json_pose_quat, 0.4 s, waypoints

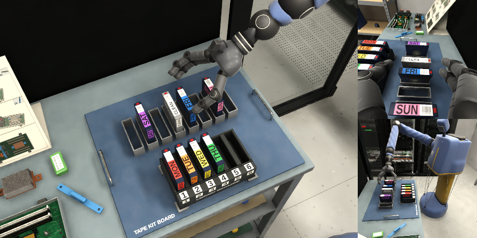R 800 321 154, 19 81 -55, 97 -22 0, 118, tips 0 -71 176, 15 69 178, -15 69 178. Base. Camera 322 666 900, 46 -30 -84, -60 -80 -4
{"arm": {"position": [0.800, 0.321, 0.154], "rotation": [0.295, -0.688, -0.549, -0.372], "gripper": 0.118, "thumb": [0.000, -0.071, 0.176], "index": [0.015, 0.069, 0.178], "middle": [-0.015, 0.069, 0.178]}, "base": [0.000, 0.000, 0.000]}

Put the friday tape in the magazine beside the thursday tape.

{"arm": {"position": [0.799, 0.322, 0.130], "rotation": [0.294, -0.689, -0.548, -0.373], "gripper": 0.119, "thumb": [0.000, -0.072, 0.176], "middle": [-0.015, 0.070, 0.178]}}
